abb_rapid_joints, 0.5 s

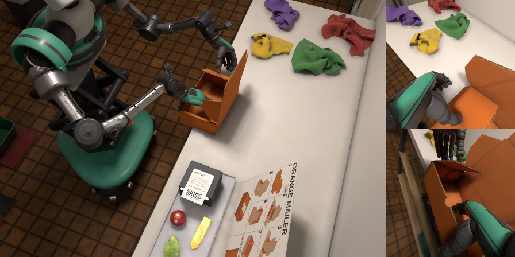R joints 70 35 -74 103 45 -65 34, 525 -22 819, 0 -6 -100, 84 55 -3, 96, tips 15 -8 123, 21 106 124, 4 107 126, -12 107 122, -28 104 102. L joints 39 12 -11 103 15 -99 92, 600 157 893, 28 -63 -73, -47 -75 47, 75, tips 15 -2 124, 21 -91 125, 4 -92 125, -12 -92 122, -28 -94 108. Torso joints 214. Base. Camera 819 -864 2073, -18 51 -84, 94 34 0
T_ROB_R: MoveAbsJ [69.6,34.8,-74.3,103.4,44.6,-65.3,34.5], vmax, fine, tool0;
T_ROB_R: g_MoveTo 96.0;
T_ROB_R: Set_thumb [15.4,-8.5,122.8];
T_ROB_R: Set_index [21.0,105.8,124.2];
T_ROB_R: Set_middle [3.7,106.5,125.8];
T_ROB_R: Set_ring [-12.4,107.1,121.8];
T_ROB_R: Set_little [-28.5,104.5,102.2];
T_ROB_L: MoveAbsJ [38.7,11.9,-11.3,102.6,14.7,-98.7,92.0], vmax, fine, tool0;
T_ROB_L: g_MoveTo 75.0;
T_ROB_L: Set_thumb [14.9,-1.6,124.4];
T_ROB_L: Set_index [21.3,-91.4,125.1];
T_ROB_L: Set_middle [3.9,-91.7,125.4];
T_ROB_L: Set_ring [-12.4,-92.2,121.5];
T_ROB_L: Set_little [-27.9,-93.6,107.6];
Set_torso [213.7];
Set_base [0.0,0.0,0.0];

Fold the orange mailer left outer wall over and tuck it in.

T_ROB_R: MoveAbsJ [69.7,33.6,-75.0,100.6,47.5,-66.7,32.6], vmax, fine, tool0;
T_ROB_R: g_MoveTo 85.1;
T_ROB_R: Set_thumb [15.0,-7.8,122.6];
T_ROB_R: Set_index [20.9,105.8,124.3];
T_ROB_R: Set_middle [5.8,93.8,127.8];
T_ROB_R: Set_ring [-12.4,106.5,121.8];
T_ROB_R: Set_little [-28.5,104.7,102.3];
T_ROB_L: MoveAbsJ [41.0,12.4,-18.1,98.8,13.2,-98.6,97.5], vmax, fine, tool0;
T_ROB_L: g_MoveTo 42.0;
T_ROB_L: Set_thumb [14.7,-18.7,124.4];
T_ROB_L: Set_index [21.3,-74.7,125.2];
T_ROB_L: Set_middle [3.9,-76.2,125.5];
T_ROB_L: Set_ring [-12.4,-76.6,121.6];
T_ROB_L: Set_little [-27.8,-76.4,109.5];
Set_base [-0.1,-0.1,0.0];
